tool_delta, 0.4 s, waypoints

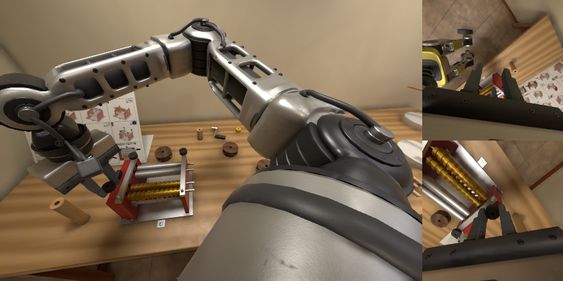R -239 295 171, 0 100 0, -39 0 -92, 24. L -384 58 -59, 0 100 0, -67 0 74, 37. Base. Head -52 42. Camera 1325, 0 67 74, 100 0 0

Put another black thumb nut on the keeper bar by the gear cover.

R501500523500500500476 L500500500 B500500500 E500500
